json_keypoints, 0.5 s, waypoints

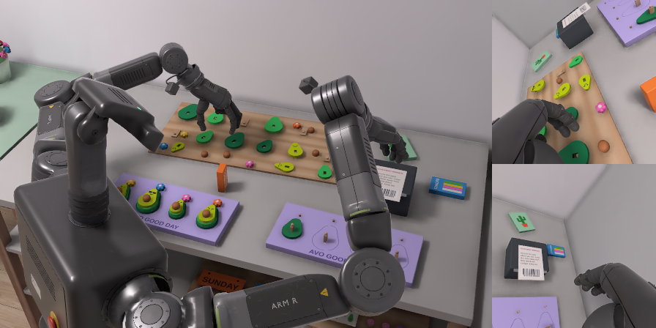R 570 -126 277, 0 0 -100, 100 0 0, 96, tips 15 -12 123, 21 106 124, 4 106 125, -13 107 122, -28 104 102. L 526 377 92, -1 0 -100, -73 68 0, 64, tips 15 -8 125, 23 -86 125, 6 -86 125, -10 -40 66, -21 -39 60. Base. Camera -122 -769 1034, 42 65 -63, 83 -56 -3
{"right": {"points": [570.7, -126.2, 396.6, 512.4, -126.4, 276.7, 628.4, -126.3, 276.4], "thumb": [14.9, -12.0, 123.1], "index": [21.1, 105.6, 124.2], "middle": [3.9, 106.3, 125.3], "ring": [-12.6, 106.7, 121.6], "little": [-28.2, 104.4, 102.2]}, "left": {"points": [526.7, 377.7, 211.7, 495.3, 405.6, 91.8, 556.5, 348.7, 91.6], "thumb": [15.3, -7.5, 124.5], "index": [23.4, -85.8, 125.4], "middle": [6.1, -86.4, 125.4], "ring": [-9.8, -40.2, 66.0], "little": [-21.5, -39.0, 59.8]}, "base": [0.0, 0.0, 0.000]}

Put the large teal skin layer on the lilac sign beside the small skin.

{"right": {"points": [570.6, -126.4, 396.6, 512.5, -126.5, 276.7, 628.5, -126.6, 276.5]}, "left": {"points": [543.1, 568.1, 199.7, 513.0, 597.4, 79.9, 572.9, 539.6, 79.6], "middle": [6.1, -86.5, 125.5], "ring": [-9.8, -40.3, 65.8], "little": [-21.0, -39.1, 59.2]}}
